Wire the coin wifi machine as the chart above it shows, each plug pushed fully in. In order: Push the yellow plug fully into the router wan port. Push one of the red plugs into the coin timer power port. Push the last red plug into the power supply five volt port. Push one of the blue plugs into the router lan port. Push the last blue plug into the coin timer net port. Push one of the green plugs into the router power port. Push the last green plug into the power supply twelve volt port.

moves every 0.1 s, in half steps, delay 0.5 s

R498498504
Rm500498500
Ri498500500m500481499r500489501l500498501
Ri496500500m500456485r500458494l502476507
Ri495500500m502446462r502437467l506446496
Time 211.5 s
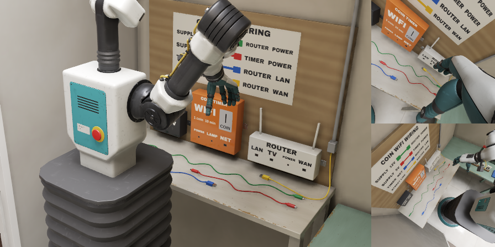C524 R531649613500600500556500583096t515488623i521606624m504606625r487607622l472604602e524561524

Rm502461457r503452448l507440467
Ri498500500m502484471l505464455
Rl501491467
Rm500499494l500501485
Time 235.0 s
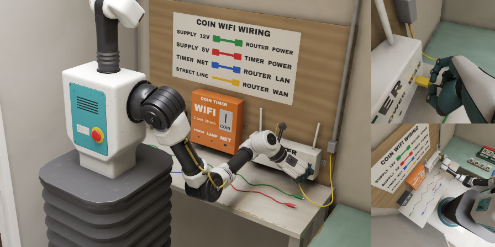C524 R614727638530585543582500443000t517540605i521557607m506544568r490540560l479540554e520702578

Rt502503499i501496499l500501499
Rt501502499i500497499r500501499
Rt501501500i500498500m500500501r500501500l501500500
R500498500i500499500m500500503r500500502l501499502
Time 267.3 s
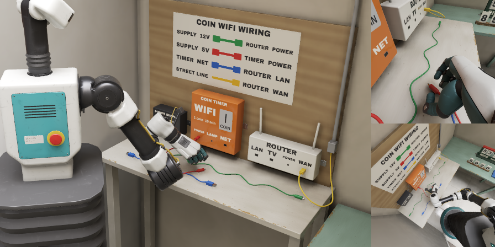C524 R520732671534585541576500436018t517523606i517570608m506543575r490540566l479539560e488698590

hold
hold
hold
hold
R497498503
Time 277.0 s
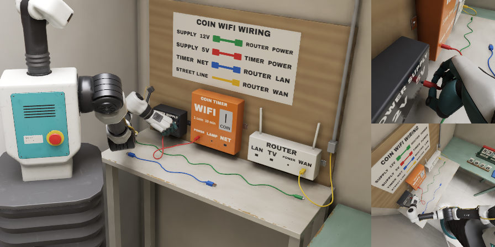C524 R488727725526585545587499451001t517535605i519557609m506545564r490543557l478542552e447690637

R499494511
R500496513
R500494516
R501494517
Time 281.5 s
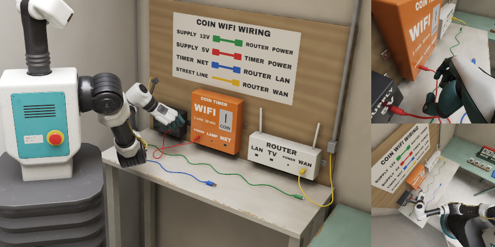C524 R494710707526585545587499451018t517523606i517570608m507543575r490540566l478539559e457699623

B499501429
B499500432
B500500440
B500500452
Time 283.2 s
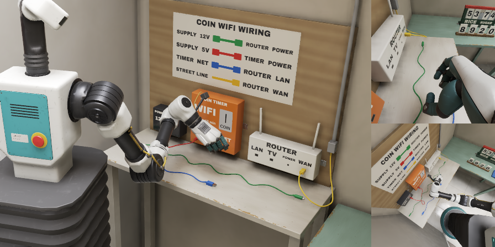C524 R539710659542585531561499420018t517523606i517570608m507543575r490540566l478539559e472699596

R493552492500516500500
hold
hold
hold
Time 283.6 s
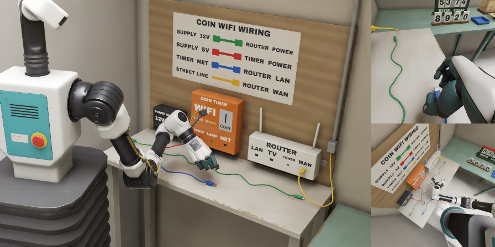C524 R533727647550585517533500406018t517523606i517570608m507543575r490540566l478539559e467702593

hold
R499502497500498500500
R499508497
R499514497500498500500
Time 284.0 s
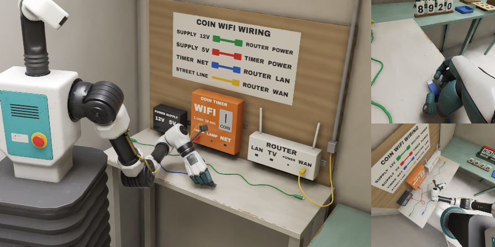C524 R531739644552585510520500402018t517523606i517570608m507543575r490540566l478539559e466702594

R498514499
R496514498
R496512498
R498506499
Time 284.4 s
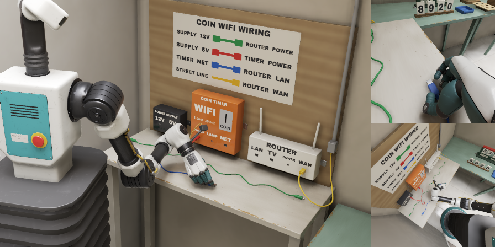C524 R531740644552585511520500402018t517523606i517570608m507543575r490540566l478539559e466702594

hold
hold
R498498499
Ri499500500
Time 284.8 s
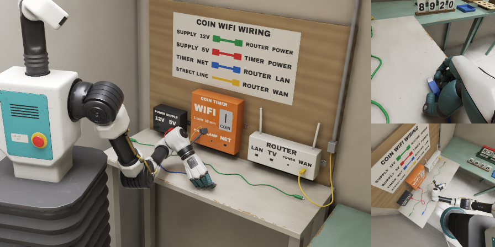C524 R531743644552585511521500402018t517523606i517570608m507543575r490540566l478539559e465703593

R497500501
hold
Rt499500500
Ri499501500
hold
Rt499500501
R498500499t500504500i500496500
hold
R498502499t500504500i500495500
Rt499498500i500495500
R498500499t499499500i500499500
Rt499502499i500498499m500500498r500501498l501500499
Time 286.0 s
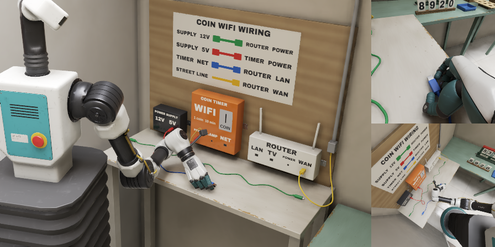C524 R531744644552585511521500402017t517524606i517570607m507543575r490540566l478539559e465703594

Rt500506499i501496498m500500497r500500497l501500497
Rt500507498i501495497m500500497r500500497
Rt500507499i501493498m500500497r500500497l501500497
Rt500507498m500500497r500500497
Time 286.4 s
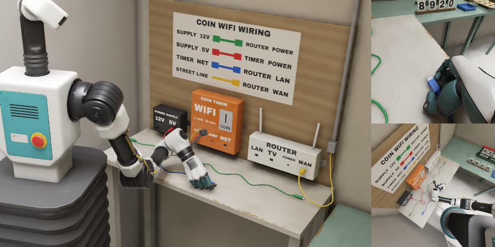C524 R531744644552585511521500402013t518526606i517565607m507543575r490540566l478539559e465703594

R498496499t500504499i500497500m500500497r500500497l500500498
R498492499i500496499m500500497r500500497l500500498
R498484499t500502499i500497499m500500497l500501498
R498476499t501502500i501496500m500500497r500501497l500501498
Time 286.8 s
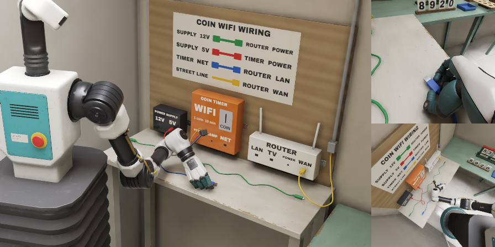C524 R531744644552585511521500402007t518530605i518561605m507543571r490540563l479539557e465703594

R498470499t500501501i500497500r500501498
R498462499t500501500m500501498r500501499l500501499
R498466499m500501499r500502500l500501500
R498480499t501503499i501495498m500501500
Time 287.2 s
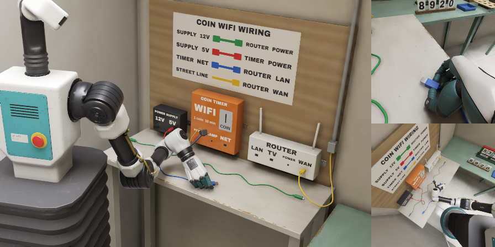C524 R531744644552585511521500402004t517533605i518561607m507543567r490540560l479539554e465703594

hold
hold
hold
R518460512500478500500
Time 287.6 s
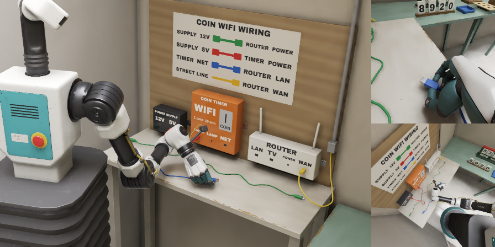C524 R531739644552585511521500402004t518532606i518561608m507544565r490541558l478540552e466703593

R542424523497454501500
R562418524496444500500
R570440521496442500500
R581460523497442501500
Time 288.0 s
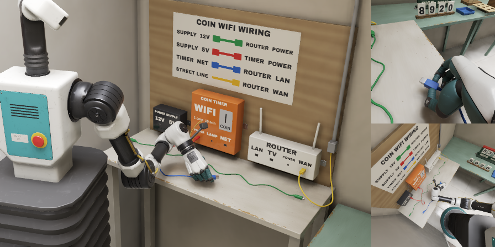C524 R531737644552585511521500402005t518532606i518560608m507545565r490542558l478541552e466702593

R586472525497444501500
R587488528496444498500t500504498i501495498
R586502534496444498500t500505498m500500499r499500499l500500499
R585520545497454501500t500506497i501493497
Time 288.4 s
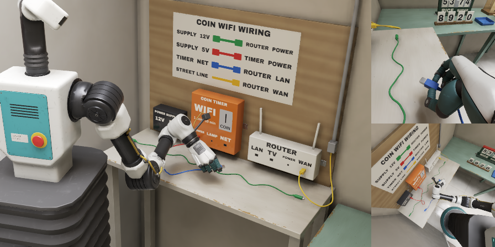C524 R541725649546586524548498413005t518532606i518560608m507545565r490542558l478541552e475702588

R580530554499466502500t501507497i501493496m500500498r500501498l500501499
R553526542500480500500i501492496
R521514520
hold
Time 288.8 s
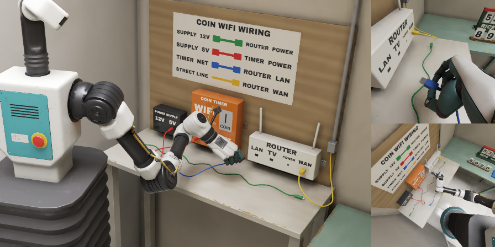C524 R558721655533586538579496439005t518532606i518560608m507545565r490542558l478541552e488697581

Rt501505498i501494497
R496496498t501503498i501496498
Rm500500501r500499501l501499501
Rm500500502
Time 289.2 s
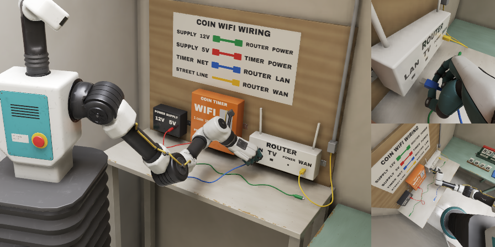C524 R571726664524587542590496457004t517533606i518560608m507545563r490543556l478542551e492692587

R500496500503502499500t500503499
R501494503507502499500
R503494504509502500500
R503494506
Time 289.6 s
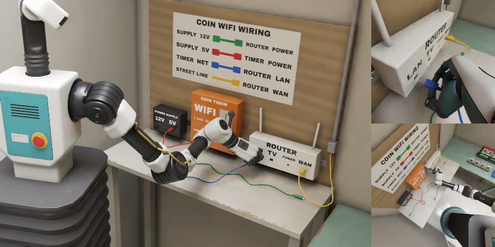C524 R571727664525587543590496457004t518533606i518560608m507545563r490543556l478542551e492692587

R503496506
R502496508
R502496505
R502496505
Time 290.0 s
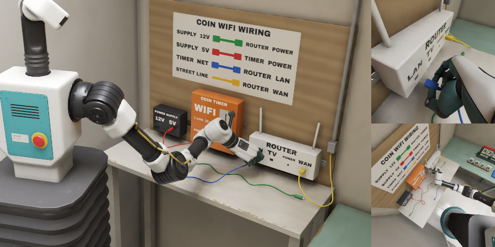C524 R572727665525586544590497456005t518533606i518560608m507545564r490542557l479541552e492692587

R503496504
R502494505
R500494504
Rt501503499r500500501l500500501
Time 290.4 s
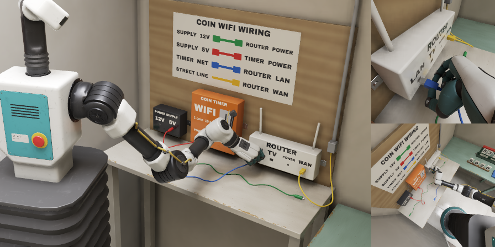C524 R573727666525585546589498455005t518533606i518560608m507545564r490542557l479541552e492692588

R499496502t502504498i501495497
Rt502505498i501494497m500500499r499501499l500500499
Ri501493497
Rt502509496i502490495
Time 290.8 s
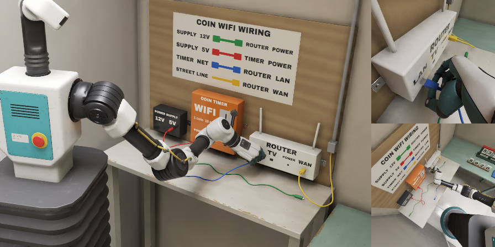C524 R574727667525585546589498455005t517533606i518560608m507545564r490542557l479541552e492691590

Rt503518490i504483489m500500501r500499501l501500501
R496496503t504527482i506476481
Ri506475481m499500500r500500499
Rt504528481i506474480m500500499l500501499
R497496505
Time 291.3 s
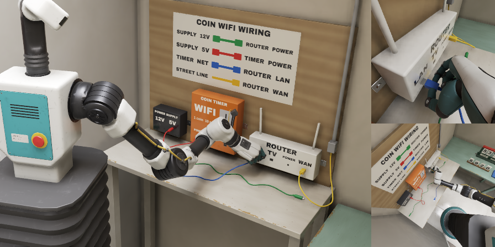C524 R574727667525585546589498455004t518533606i518560608m507545564r490543557l478541551e492691591

R500496509m500500499r500501499
R501496512
R500496513
R500496513
R499494515
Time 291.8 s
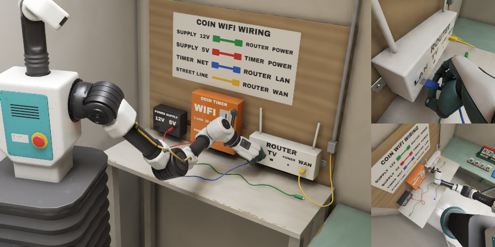C524 R574727667525585546589498455004t517534606i518560608m506545564r490543556l478542551e492691591

R500494518
R499496520
R499494522
R500494525
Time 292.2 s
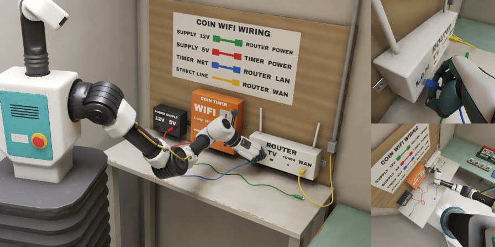C524 R574727668525585546589498455003t517534606i518561608m506545563r490543556l478542551e492690592

R501494523
R499496520
Rt504525482i507472478
hold
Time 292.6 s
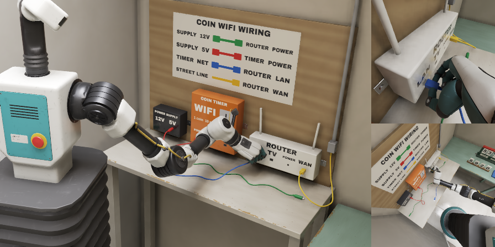C524 R575727669525585545589498455003t517534606i518561608m506545563r490543556l478542551e491690594

hold
hold
Rt504523484i507472479
R496496507t502512493i503484492
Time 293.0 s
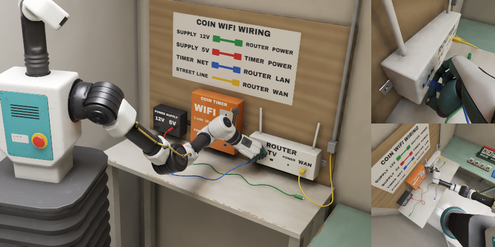C524 R576726671525585546589498455003t518536606i518562608m506545563r490543556l478542551e491689597

R500496504t500499500i500499500
R501498503t500498500i500502500
R501498498t500496500i500505500
R498498492500504500500t500496500
R492498485500508500500
R488498480502510501500t500498500i500500499m500499503r500498502l500499502
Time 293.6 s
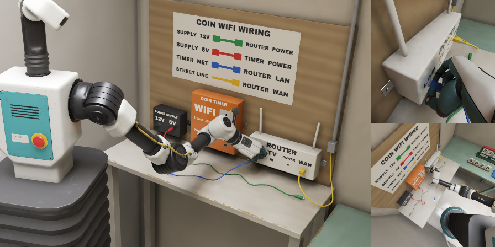C524 R576726671525585546589498455003t518535606i518562609m506545563r490543556l478542551e491689596

R486498479502508501500t500498500m500499507r500498504
R486498479501508503500i500499500m500499507r500498507l501498505
R485496481501510503500m500500506l500499504
R487498482502510501500m500500504l500500503
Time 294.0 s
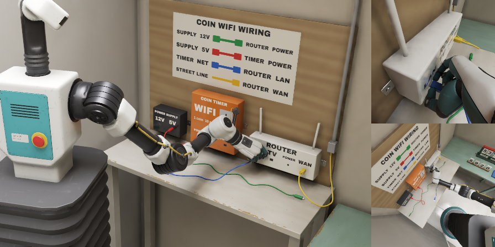C524 R576727671525585546589498455008t518532606i518566609m506545563r490543556l478542551e492689596

R486498484500508500500t499499501m500500503r500500502l500500502
R490498490500506500500r500500502
Rr500500502l500500501
Rl501500501
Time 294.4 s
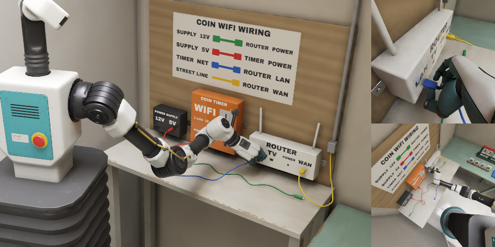C524 R574727667528585545586499449010t518529606i518566608m506543569r490541560l478540554e491690593

hold
hold
Rl500499501
hold
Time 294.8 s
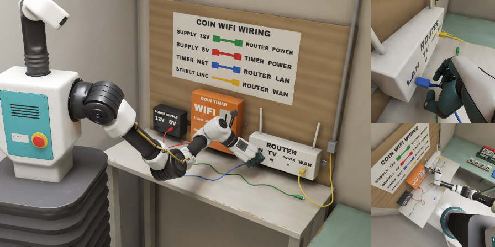C524 R572727664530585544583500444011t517528607i518566608m506543574r490541565l478540558e490692591

R499494497
hold
hold
R496496498
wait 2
R499496502t500505500i500494500
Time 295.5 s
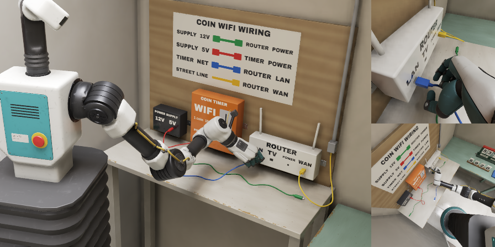C524 R572727664530585544583500444011t517528607i518566608m506543574r490541566l478539559e490692591

R502496505
Ri500494499
Ri500495499
Rt500501500i500497500
Rt500502499i500498500
R499494502t501503497i501495497
R499494506t502514492i503486491m500500498r500500498l501501498
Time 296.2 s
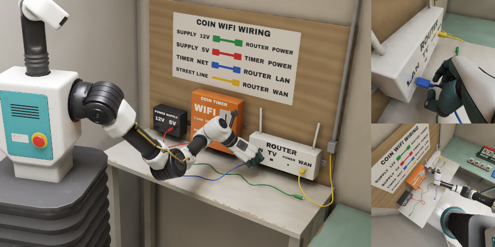C524 R572727665530585544583500444006t517532607i518562608m506543574r490541566l478539559e491691592

R498494508t503523485i505479484m500500497r500500497
R499492511t504522486m500500497r500500497l501500497
R501492514i505478485m500500497r500500497l500500498
R502492517t503520487i504479486m500500497r500500497l500500498
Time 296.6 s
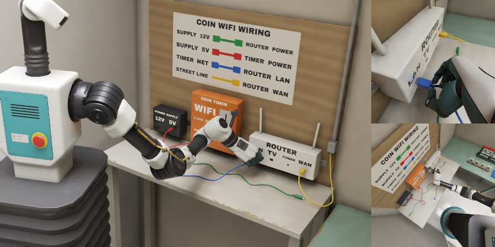C524 R573727665530585544583500444002t517533607i518558608m506543574r490541566l478539559e491691592

R502492522t503519488i504481487m500500497r500500497l500500498
R502492522t504517490i504482488m500500497r500500497l501501498
R502494517t504516491i503483489m500500497l500501498
Rt504515492i503483490m500500497r500501497l500501498
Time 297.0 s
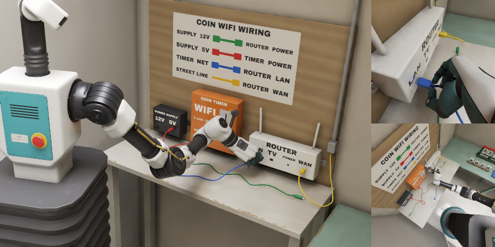C524 R572727665530585543582500443002t517534607i518558608m506543571r490540563l479540556e490691593

Rt504514492i503483490l500501498
Rm500501498
Rr500501499l500501499
Rt505514492m500501499
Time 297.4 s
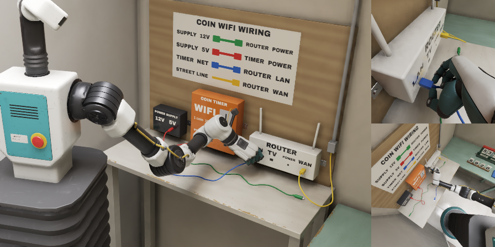C524 R573727667530585543582500443002t515534607i518559609m506543566r490540559l479541553e490690595

Rr499501499
R500494509t503507497i501491496
R499496506t499500500i500499500r500499500
R501496503t500498500i500502500
R503498499t500495500i500504500
R499500493t501493501i499507499m500499503r500500502l501499502
R495498488t502494500m500499507r500499504l500499503
R491496486t502499500i499502499m500498507r500499507l501498505
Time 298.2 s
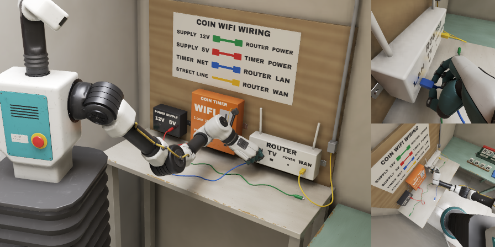C524 R573727667530585544582500443003t515533607i519559609m506545563r490542556l478542551e490690595

R490494485t502502499m500500506l500499503
R490496488m500500504r500500504l501498503
Rm500501503l500499503
Rr500500502
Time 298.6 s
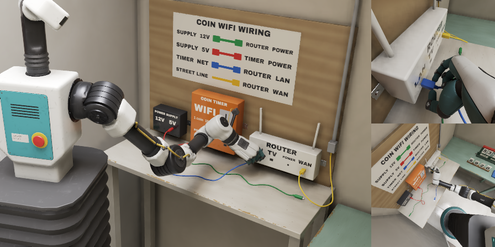C524 R573727667530585544583500444012t515527607i518565609m506544565r490541558l478541552e490691594

Rl500500502
Rm500500501
R498496499t500504500i500495500
R500496500
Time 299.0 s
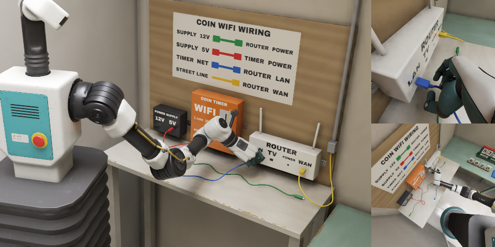C524 R572727665530585544583500444011t517528606i518566608m506543573r490540564l479539557e491692591

R501496503t500504500i501495500
Ri501495500
Rt500502500
Rt500502500
Rt500503500
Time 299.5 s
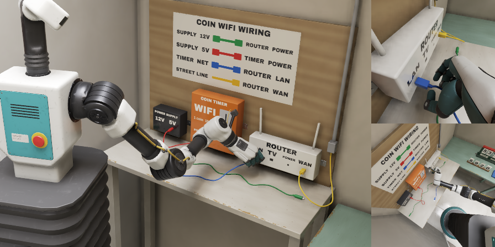C524 R572727665530585544583500444010t517529606i518565608m506543574r490540566l479539559e491692591

R499496502t500500499i500497498
R499496506t501506496i501491495m500500498r500501498l500501498
R500494509t502512493i503486492m500500497r500500497l501500497
R499494511t502516491i503484490m500500497r500500497l501501497
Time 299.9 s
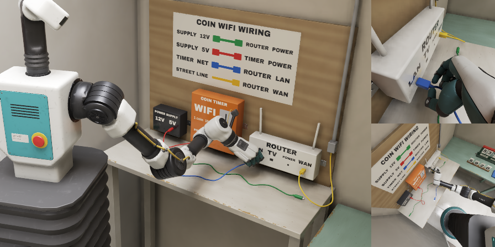C524 R573727665530585544583500444002t517534606i519558608m506543574r490540566l479539559e491691592

R499494511t503515492m500500497r500500497l501501498
R498494512t503513494i503485491m500500497r500500497l500500498
R499492515t503511495i502486492m500500497r500500497l500500498
R500492518t503509496i502487493m500500497r500500497l500500498
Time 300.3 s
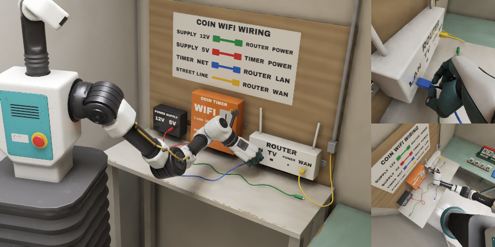C524 R573727665530585544582500443000t517535605i519557607m506543574r490540565l478539559e490691593

Rt503508496i502488493m500500497r500501497l500501498
Rt503506498i501489494m500500497l500501498
Rt503505498i500490494m500500497r500501498l500501498
Rt503504499i499491495
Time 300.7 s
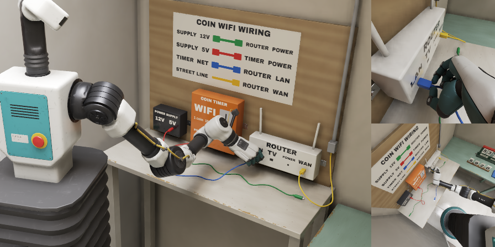C524 R573727666530585543582500443000t516536605i519557609m506544569r490540561l479540555e490690595

Rm500501498r499501499l500501499
Rt504503499
Rm500501499r499501499
R496496512r500501499
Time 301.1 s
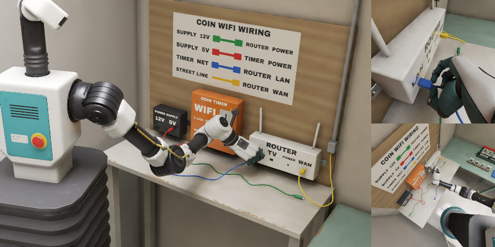C524 R573727666530585543582500443000t515537605i521558610m506544566r490541558l479541553e490690595

R496496507
R498498504
R498498499
R497498496
R497498496
R496498498
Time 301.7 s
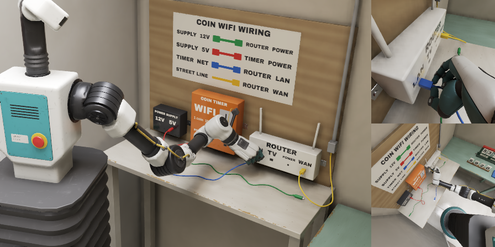C524 R573727667530585544582500443000t514537604i518558609m506545563r490543556l478542551e490690595

Ri501493496
Rt502503499
Ri501494497m500500501
Rt502502500i501496498m500500502r500500501l501499501
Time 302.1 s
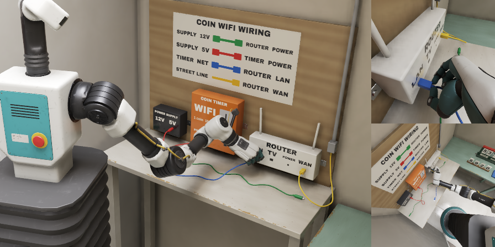C524 R573727666530585544583500444000t516536605i518557609m506545563r490543556l478542551e491691594

Rt502501500m500499503r500499502
Rt501498501i500500499m500499504r500500503l501498502
R499496502t501493502i499508499m500499507r500499503l501498505
Rt500489501i498513499m500499507r500498507l500499504
Rt501490501m500500505
R498492499m500500503r500499504l500500502
R496486495t500498500r500500502
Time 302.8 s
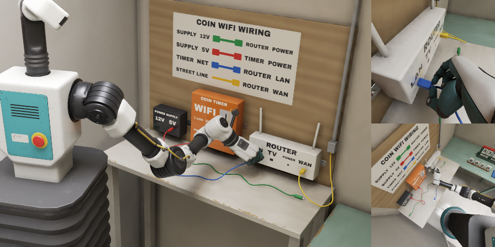C524 R573727666530585544583500444000t517535605i519557609m506545565r490542557l479541552e491691593

R492474489l500500502
R487464486500496500500l500500502
R471458482500476500500
R451460481502454501500
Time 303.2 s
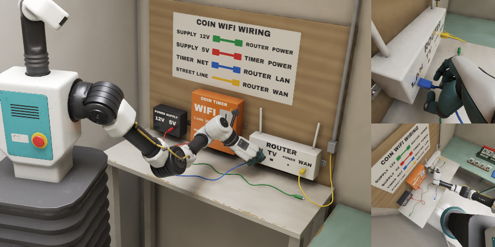C524 R573727666530585544583500444017t517524606i517569608m506543573r490540564l478540556e491690594

R432470482502440501500
R418478488502436501500
R402490493502434501500
R392496499504436502500
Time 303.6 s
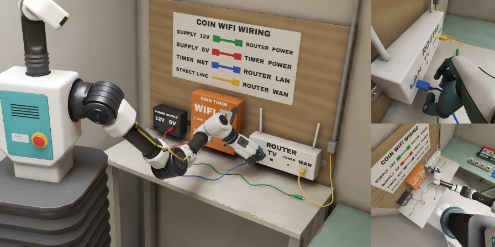C524 R572722665529585545584500446018t517523606i517570608m506543574r490540566l478539559e493692588

R384502502504436502500
R380506504502436501500
R377514505502436501500
R379518506504438502500
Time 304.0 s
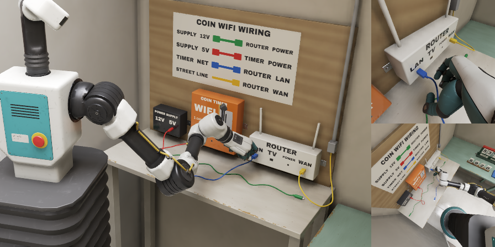C524 R557717662509584553599501483018t517523606i517570608m506543574r490540566l478539559e498691564

R378524508504436502500
R382528510502436501500
R390534512502436501500
R399538512504436502500
